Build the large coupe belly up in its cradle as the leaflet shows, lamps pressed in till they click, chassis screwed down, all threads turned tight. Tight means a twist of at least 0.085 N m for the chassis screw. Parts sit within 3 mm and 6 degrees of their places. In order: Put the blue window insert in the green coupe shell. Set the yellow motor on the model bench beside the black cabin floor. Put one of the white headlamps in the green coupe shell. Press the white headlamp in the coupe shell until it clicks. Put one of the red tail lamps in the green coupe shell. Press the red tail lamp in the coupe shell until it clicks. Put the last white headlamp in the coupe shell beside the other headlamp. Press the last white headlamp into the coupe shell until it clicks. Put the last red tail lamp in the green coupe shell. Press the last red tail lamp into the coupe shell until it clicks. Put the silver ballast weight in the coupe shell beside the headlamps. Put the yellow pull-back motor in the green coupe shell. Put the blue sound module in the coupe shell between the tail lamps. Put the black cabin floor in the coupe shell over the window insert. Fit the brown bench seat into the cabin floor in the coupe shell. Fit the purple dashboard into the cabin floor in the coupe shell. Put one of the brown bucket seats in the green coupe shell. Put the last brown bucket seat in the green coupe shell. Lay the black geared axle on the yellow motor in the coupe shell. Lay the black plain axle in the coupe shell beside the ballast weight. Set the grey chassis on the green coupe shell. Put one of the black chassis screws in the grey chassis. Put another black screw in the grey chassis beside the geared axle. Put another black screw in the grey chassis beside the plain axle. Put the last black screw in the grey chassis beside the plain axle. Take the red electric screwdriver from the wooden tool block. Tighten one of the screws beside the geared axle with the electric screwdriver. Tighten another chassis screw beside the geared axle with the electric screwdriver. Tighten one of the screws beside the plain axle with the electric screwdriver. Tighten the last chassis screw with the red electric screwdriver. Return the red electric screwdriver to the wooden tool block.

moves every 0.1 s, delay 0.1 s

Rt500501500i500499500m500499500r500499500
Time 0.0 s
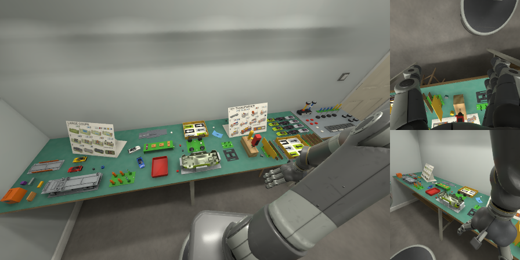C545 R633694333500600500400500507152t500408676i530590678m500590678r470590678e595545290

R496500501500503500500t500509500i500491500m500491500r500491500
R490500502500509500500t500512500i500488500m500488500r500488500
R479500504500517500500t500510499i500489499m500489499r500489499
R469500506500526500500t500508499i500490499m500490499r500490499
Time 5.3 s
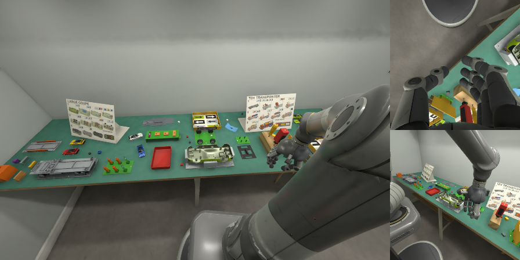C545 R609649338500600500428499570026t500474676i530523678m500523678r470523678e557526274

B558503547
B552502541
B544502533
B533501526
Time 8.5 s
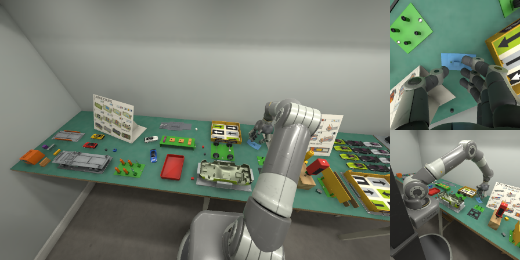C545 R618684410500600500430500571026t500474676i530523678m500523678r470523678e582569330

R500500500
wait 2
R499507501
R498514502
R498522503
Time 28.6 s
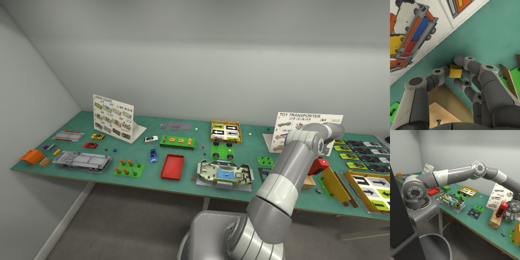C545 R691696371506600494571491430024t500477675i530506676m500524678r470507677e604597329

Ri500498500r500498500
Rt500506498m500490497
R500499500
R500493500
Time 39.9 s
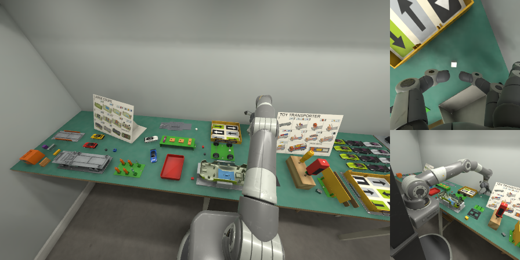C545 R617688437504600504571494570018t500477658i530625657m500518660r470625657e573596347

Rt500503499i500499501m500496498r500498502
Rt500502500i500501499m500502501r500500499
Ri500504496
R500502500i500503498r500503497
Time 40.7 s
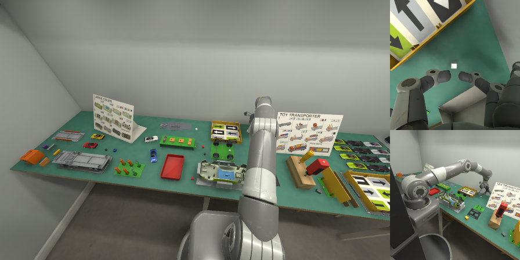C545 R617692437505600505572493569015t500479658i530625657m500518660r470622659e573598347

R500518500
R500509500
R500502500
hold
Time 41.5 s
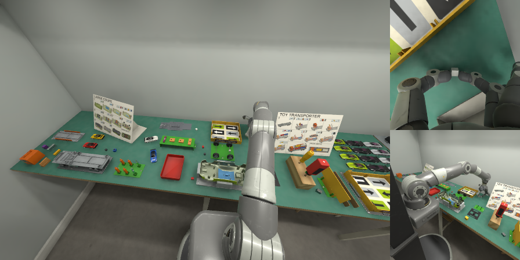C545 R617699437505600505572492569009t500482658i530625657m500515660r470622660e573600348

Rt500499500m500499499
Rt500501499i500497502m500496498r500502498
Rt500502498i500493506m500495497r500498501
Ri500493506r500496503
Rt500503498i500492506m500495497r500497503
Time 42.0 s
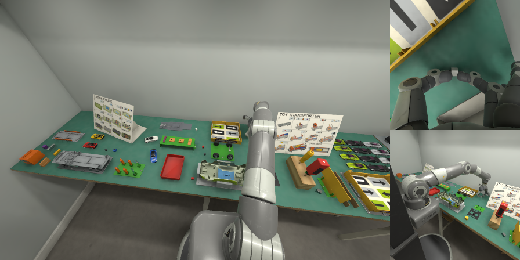C545 R617699437505600505572492569009t500482658i530620660m500514660r470618663e573600348

Rt500504498i500492506m500494497r500498502
Ri500492506m500493497r500497502
Ri500492505r500495503
R500499500i500492505r500496502
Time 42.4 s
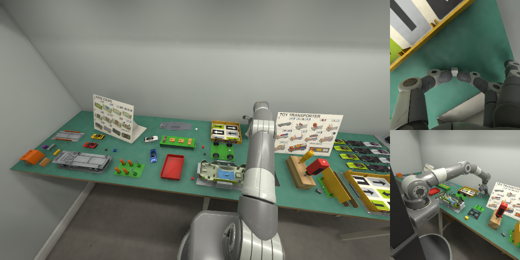C545 R617699437505600505572492569009t500482658i530612667m500514660r470613667e573600348

R500493500i500492505
R500484500i500492505r500503498
R500471500i500492504r500504497
R498463499
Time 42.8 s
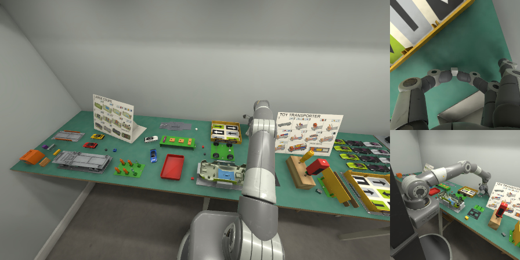C545 R617695437505600505572492569008t500482658i530602673m500514660r470604673e573598347

R493457495500499500500
R486458489500498500500i500497501
R477467482500496499500
R470478477500494499500
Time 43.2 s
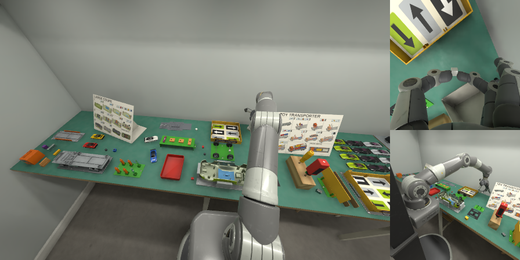C545 R613676434506600507570491571008t500482658i530595676m500514660r470602674e567578342

R465487474501493499500
R461494470501493498500
R457498466501492498500
R453499463501491499500
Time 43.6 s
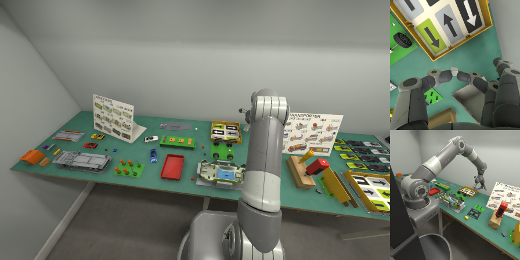C545 R596671421508599510562488578008t500482658i530595676m500514660r470602674e556558330

R450499461501490499500
R448500460502490499500
R448500460502490499500
R449500459501490499500
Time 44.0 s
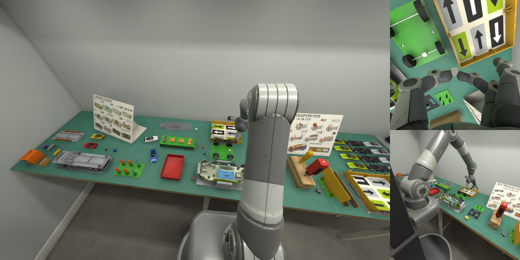C545 R574671404508599515549483586008t500482658i530595676m500514660r470602674e546542315

R449500459501490499500
R448500460501491499500
R448500460502491499500
R449500461502490499500
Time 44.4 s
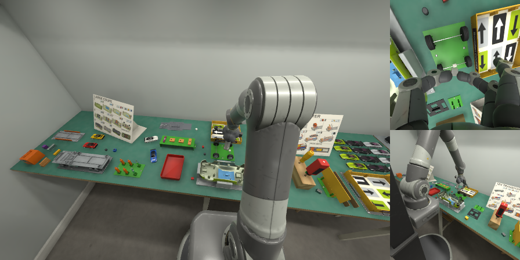C545 R551671386507598520535479591008t500482658i530595676m500514660r470602674e538533300

R449501460502490499500
R449501460502490500500
R451503462502490500500
R458508467501492500500
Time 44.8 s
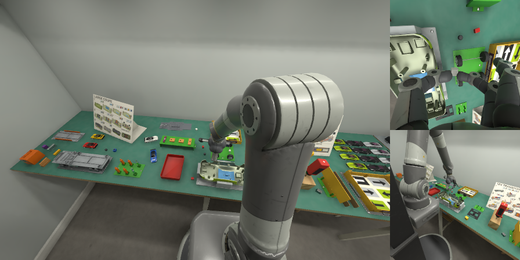C545 R528671368505597525520474594008t500482658i530595676m500514660r470602674e533529286

R466514474501494500500
R479515484500496500500
R491512493
R498506499500499501500
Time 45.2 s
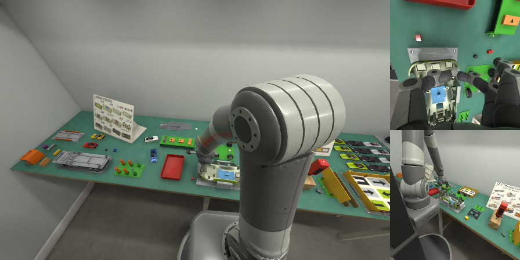C545 R516677359504596527512473595008t500482658i530595676m500514660r470602674e528529286

hold
hold
R500500500
hold
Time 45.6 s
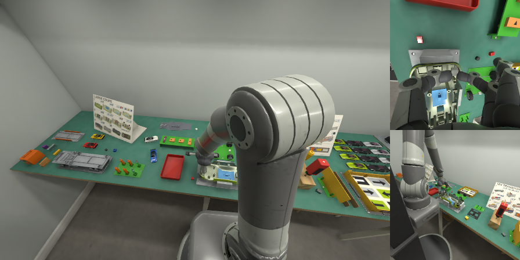C545 R515678359503596527512473595008t500482658i530595676m500514660r470602674e528529286

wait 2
R501503499
R501505498
R501507498
R501507498
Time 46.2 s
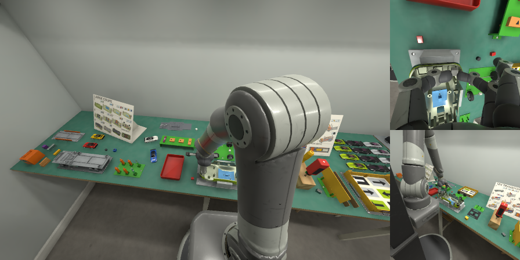C545 R516679358503596527512473595008t500482658i530595676m500514660r470602674e527530288

R500505499
R500503500
hold
hold
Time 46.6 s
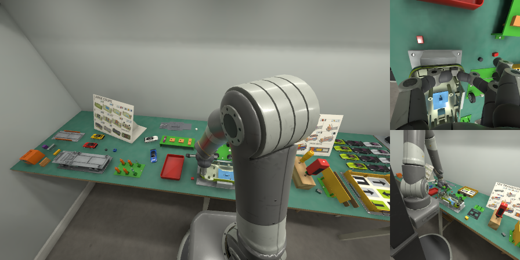C545 R516681358503596527512473595008t500482658i530595676m500514660r470602674e526530289

Rt500504498r500506496
hold
Rt500503498m500495497r500505497
Rt500501499m500498499r500501499
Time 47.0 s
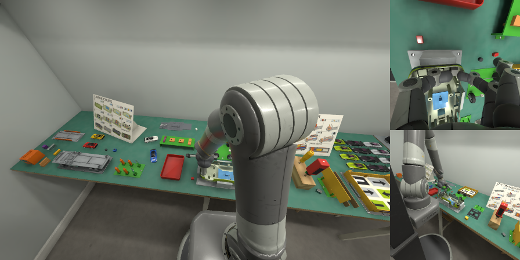C545 R516681358503596527512473595008t500482658i530595676m500514661r470602674e526530289

Rt500499500m500501500r500499500
Rt500497500m500502500
Rm500502500
Rt500499500m500502500
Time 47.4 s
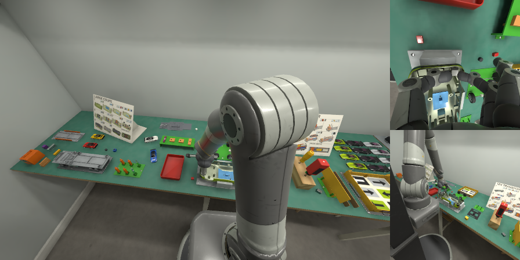C545 R516681358503596527512473595011t500480657i530595676m500515660r470596677e526530289

Ri500506497m500503500r500510494
hold
Rm500503500
Rr500507496
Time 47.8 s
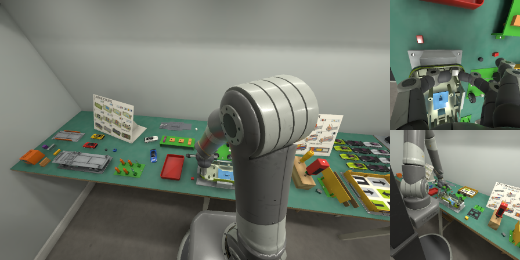C545 R516681358503596527512473595013t500480657i530600674m500516660r470600675e526530289

Rm500503501
R500499500
R500495501499500500500m500503501
R500491503498500500500t500496500i500503499m500507501r500503498
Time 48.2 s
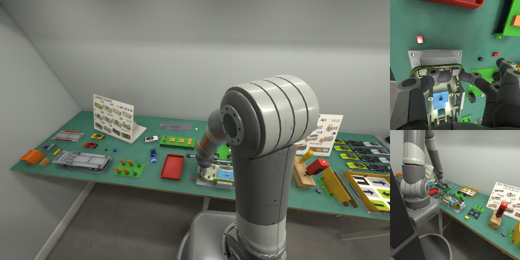C545 R516680358503596527512473596015t500480657i530600673m500519660r470605672e527530288

R502491508492500500500t500487502i500512493m500512500r500509494e508501506
R502492514486500501500t500488501i500515490m500510499r500511492e507505518
R501495516484500502500i500516489r500508494
R500498515485501502500i500511492m500502500r500512491
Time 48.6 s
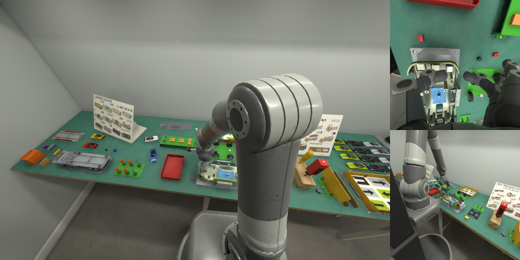C545 R516677362502599513512487598035t500470658i530613666m500529660r470612667e529531291

R500499510489500502500i500508494
R500499505495500501500i500505496
Rr500505496
Ri500502498r500504496
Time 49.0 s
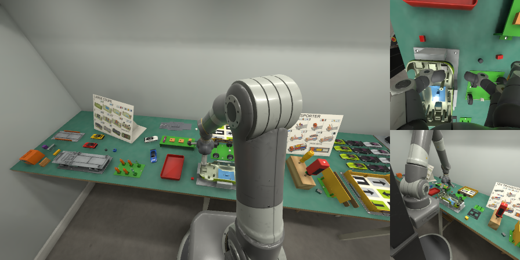C545 R516677365501600500512500599039t500468658i530623658m500530660r470622660e530534300

hold
hold
R501504499
R501507499
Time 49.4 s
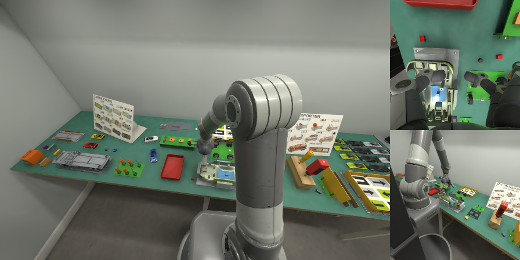C545 R516677365501600500512500599039t500468658i530624657m500530660r470624657e530535301

R500509500
R500508500
hold
hold
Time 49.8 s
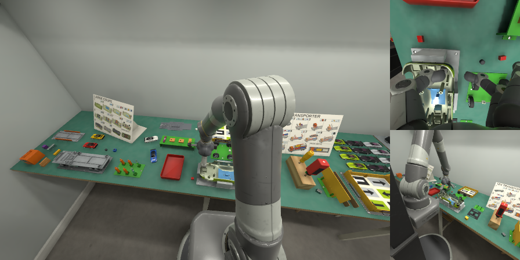C545 R516681365501600500513500599039t500468658i530624657m500530660r470624657e529536302

hold
R500502500
R500505500
R500506500
R500506500
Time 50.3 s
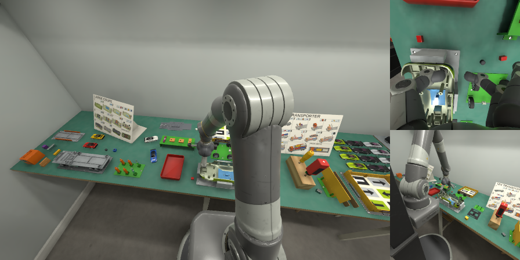C545 R516681365501600500512500599038t500468657i530624657m500530660r470624657e529536304

Rt500500501
R500505501500501500500
hold
R500505501t500499503
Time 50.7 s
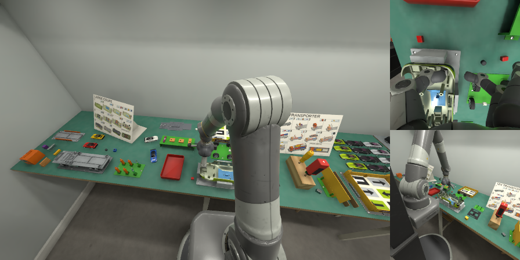C545 R516682365500600499513501599038t500469656i530624657m500530660r470624657e529537304

hold
R500505501
hold
Rt500499504
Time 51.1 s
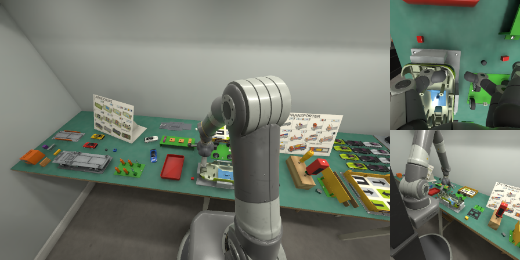C545 R516682365500600499513501599038t500469656i530624657m500530660r470624657e529537304

hold
R500498501 B500500500
R500495501t500498504
R500490508501498500500t500507500m500491500
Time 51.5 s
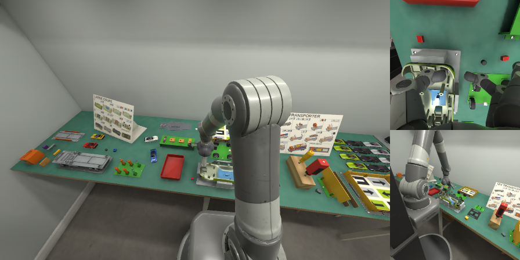C545 R517681365500600499513501599038t500468659i530624657m500530660r470624657e529536303

R500481519502496500500t500506499m500489500
R500481534502494500500t500506498m500495500
R500488548502492500500m500496500
R500499557503491500500t500502499
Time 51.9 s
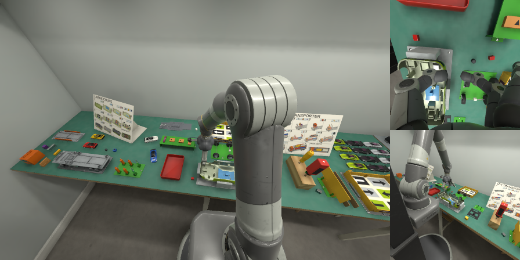C545 R516674376500600502506498600025t500474659i530624657m500522660r470624657e530538307

R500508558503491500500t500503500
R500518549503492500500t500504500
R500528537503493501500t500502498i500499501m500495498r500499501
R501529524503496501500t500502499i500501500m500499499r500501500
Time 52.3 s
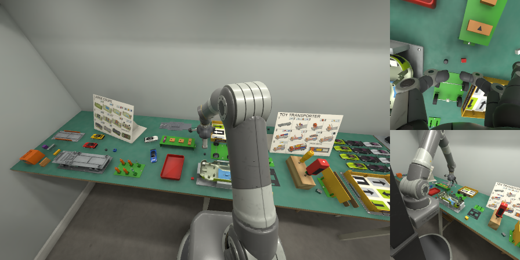C545 R516679399500600505493495600019t500477659i530624657m500519660r470624657e530549322

R500522511t500502499i500499501m500497499r500499501
R499513503t500501501i500501500m500502501r500499500
R500505500501499500500t500501500r500501499
Rr500505496
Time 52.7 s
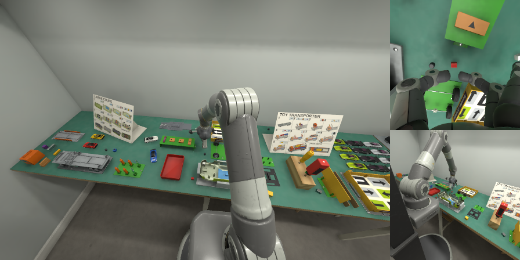C545 R516688404499600506490494599016t500479658i530625656m500518660r470621661e530554327

Rr500505496
Rr500502498
hold
R500500500
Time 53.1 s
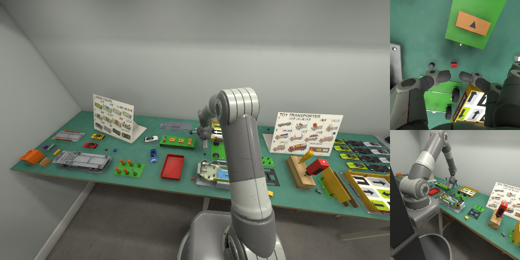C545 R517688404499600507489493599017t500479658i530624658m500519660r470624658e530553326

Rr500502498
hold
R500504500r500503497
R500510500
R499517500
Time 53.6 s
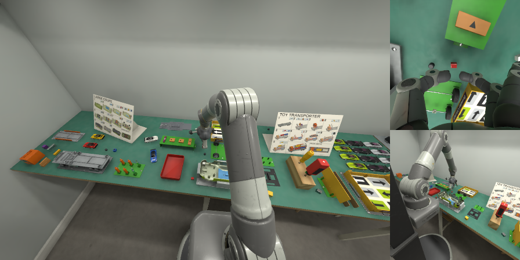C545 R516689404499600507489493599017t500479658i530624658m500519660r470623659e529555328

R499523500
R500522500501499500500
R500514500
R500506500
